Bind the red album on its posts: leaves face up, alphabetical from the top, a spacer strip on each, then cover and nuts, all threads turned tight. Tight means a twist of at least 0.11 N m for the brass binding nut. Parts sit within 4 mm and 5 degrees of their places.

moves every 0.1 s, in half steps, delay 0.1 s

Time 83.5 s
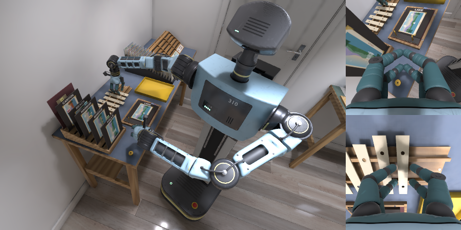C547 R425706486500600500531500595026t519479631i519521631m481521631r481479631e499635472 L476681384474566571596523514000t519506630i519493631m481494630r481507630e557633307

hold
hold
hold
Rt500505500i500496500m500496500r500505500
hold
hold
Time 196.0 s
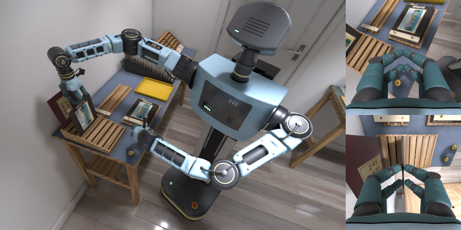C547 R402653401505600499595495468004t519489629i519509629m481509629r481491629e463596446 L476681384474566571596523514000t519506630i519493630m481494630r481507630e557633308

R504524498t500497502i500505503m500505503r500494503
Ri500509504m500508504r500491504
R502514500500500500500i500508503m500508503r500492503
Ri500504501m500503501r500497501
Ri500501500
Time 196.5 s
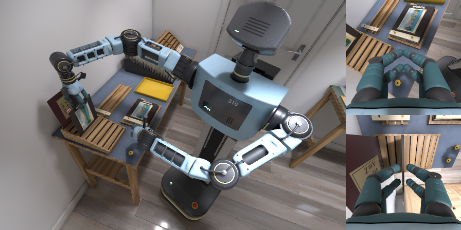C547 R402658401505600499595495468012t519486631i519515632m481515631r481485632e463597446 L476681384474566571596522514000t519506630i519493630m481494630r481507630e557633308

Rm500499500
Ri500499500
Ri500499500
Rt500505500i500494500m500494500r500506500
hold
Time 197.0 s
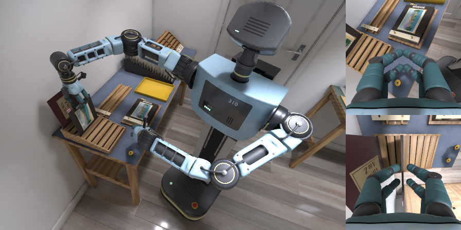C547 R403657401505600498595495468012t519486631i519514631m481514631r481485632e463597447 L476681384474566571596523514000t519506630i519493630m481494630r481507630e557633308

Rt500505500i500494500m500494500r500506500
Rt500505500i500494500m500494500r500506500
R504496500t500503500i500494500m500494500r500506500
R504488500t500511495i500483491m500482491r500518491
R504478502t500522486i500468477m500468477r500533477
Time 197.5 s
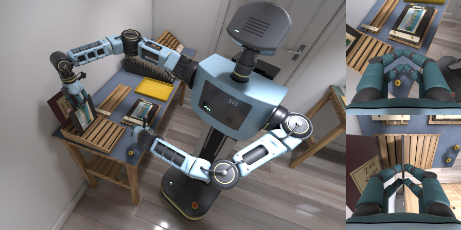C547 R403657401505600498595495468001t519491632i519508632m481508632r481491633e463597447 L476681384474566571596523514000t519506630i519493630m481494630r481507630e557633308

R505456512498500502500t500529478i500459463m500459462r500542462
R511438531492500503500t500528480i500460465m500460464r500540464
R527436577479500508500t500527481
R545448624465500511500
R563468670453502514500e606676598
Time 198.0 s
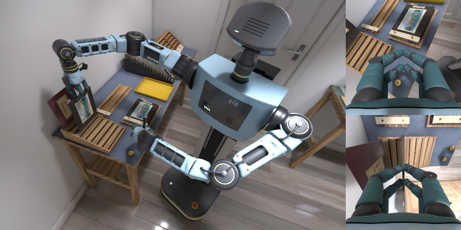C547 R404647409501600491595496468000t519493630i519506631m481506631r481493631e466600453 L476681384474566571596522514000t519506630i519493630m481494630r481507630e557633308

R575486699444504517500e629654586
R581496718442504519500e640606575
R585498722444506519500e633558564
R587504700445510511500e607536544
R588516664446516501500e586520530
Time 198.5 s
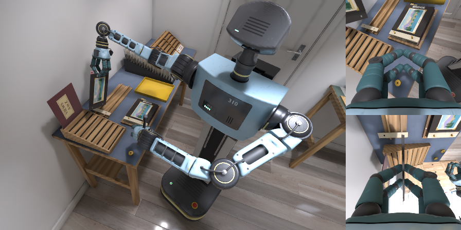C547 R419644450488586451595495468000t519493630i519506631m481506631r481493631e492629472 L476681384474566571596523514000t519506630i519493630m481494630r481507630e557633308

R589536606447524483500e573520518
R592554554451530466500e569526510
R593566518452534454500e576526507
R594570502452536448500e576532499
R597572496451538443500
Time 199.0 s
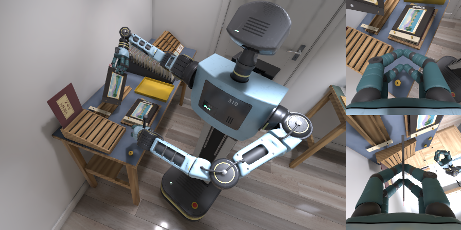C547 R438654467488564424583464457000t519493630i519506631m481506631r481493631e510635476 L476681384474566571596522514000t519506630i519493630m481494630r481507630e557633308

R597574494451538443500
R597576492451538443500e576536481
R595574492451536443500e578526481
R597574492451536443500
R597574492451538443500
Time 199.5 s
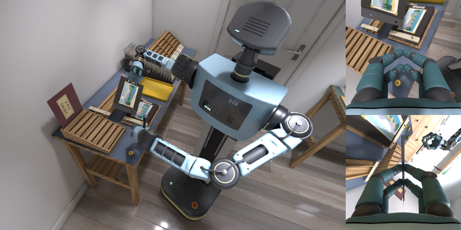C547 R458669465486538409546421460000t519493630i519506631m481506631r481493631e527644472 L476681384474566571596523514000t519506630i519493630m481494630r481507630e557633308

R597574490451536443500
R591572490455534446500t500526482
R577566491462528456500
R559558493471522467500
R535544495484512480500
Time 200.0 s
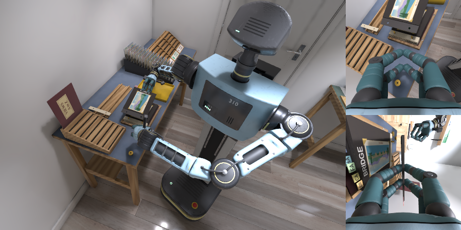C547 R476684463471514405504401484000t519493630i519506631m481506631r481493631e542649465 L476681384474566571596523514000t519506630i519493630m481494630r481507630e556633308

R516530497493506489500
hold
hold
R502500500
hold
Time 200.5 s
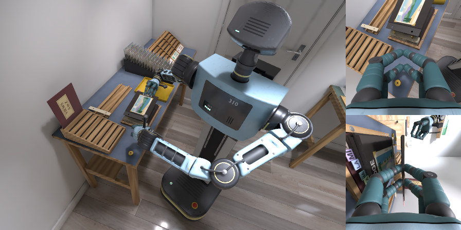C547 R479689463468511406496401489000t519493630i519506631m481506631r481493631e543651463 L476681384474566571596523514000t519506630i519493630m481494630r481507630e556633308

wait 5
R502498498
hold
hold
R502506496t500526483m500460464
R503512494498502500500
R503514492
R503512492
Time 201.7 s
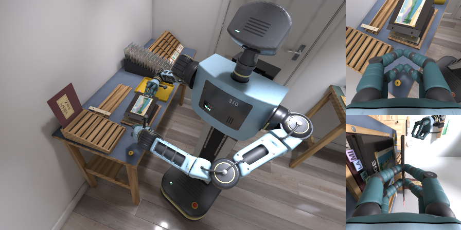C547 R479691462468511406496401490000t519493630i519506631m481506631r481493631e543651463 L476681384474566571596523514000t519506630i519493630m481494630r481507630e556633308

R503510494
R502510496
R502514498
R502516500
R502514500
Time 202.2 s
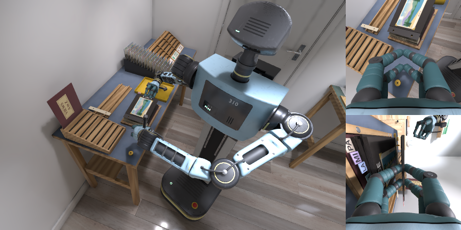C547 R479694462467511406496401490000t519493630i519506631m481506631r481493631e542652462 L476681384474566571596523514000t519506630i519493630m481494630r481507630e556633308

R502510500
hold
hold
hold
hold
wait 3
